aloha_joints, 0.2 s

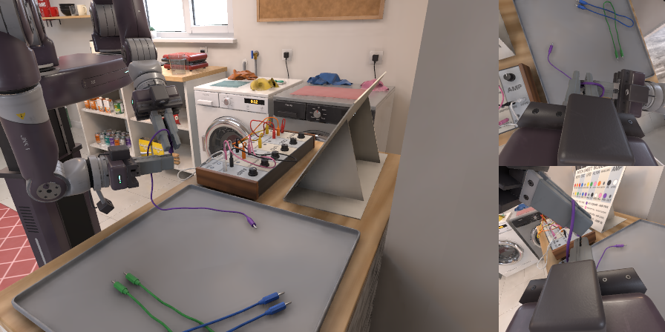R joints 52 49 68 75 -91 -84 -12, 367 -220 1005, 75 65 -9, 65 -76 -1, 2. L joints -53 38 25 99 6 -22 -3, 381 -217 1048, 42 -49 -77, -75 -66 0, 12. Torso joints 875. Base. Camera 655 -826 1286, -16 89 -42, 99 16 -3
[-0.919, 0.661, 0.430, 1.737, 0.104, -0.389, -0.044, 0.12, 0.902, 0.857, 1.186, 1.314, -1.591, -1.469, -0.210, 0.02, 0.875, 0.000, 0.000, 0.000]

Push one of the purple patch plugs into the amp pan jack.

[-0.919, 0.662, 0.429, 1.735, 0.106, -0.384, -0.045, 0.00, 0.902, 0.857, 1.185, 1.313, -1.591, -1.469, -0.210, 0.00, 0.875, 0.000, 0.000, 0.000]
